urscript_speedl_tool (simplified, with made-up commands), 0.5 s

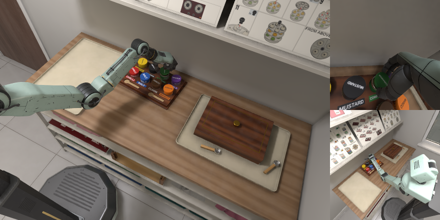R 50 985 939, 10 99 4, 94 -10 33, 53, tips 20 19 149, 31 91 150, 8 91 150, -13 51 69. Base. Camera 1075, 4 83 55, 100 -5 0

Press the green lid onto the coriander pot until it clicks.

speedl(in_tool([0.004, -0.002, 0.034, 0.04, 0.01, 0.00]), a=5)
rq_move(170)
set_thumb([0.000, 0.000, 0.000])
set_index([0.000, 0.000, 0.000])
set_middle([0.000, 0.000, 0.000])
set_ring([0.000, 0.000, 0.000])
set_base([0.000, 0.000, 0.000])
